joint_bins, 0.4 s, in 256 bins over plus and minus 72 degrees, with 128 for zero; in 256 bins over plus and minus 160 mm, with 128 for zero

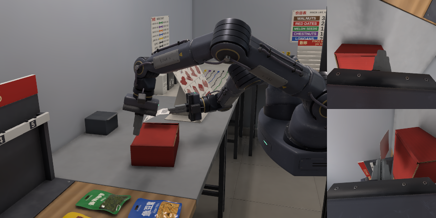R joints -53 99 -64 131 14 -91 -32, 518 -136 146, 97 24 -10, -10 0 -99, 0. L joints 5 56 32 71 -57 63 -51, 625 106 147, 21 -1 -98, 98 -3 21, 0. Torso joints 563. Base. Camera 455 1141 545, 7 -95 -29, -100 -7 -2

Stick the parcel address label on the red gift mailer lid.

119 126 134 128 133 135 124 1 137 134 148 128 111 138 134 0 127 128 128 128
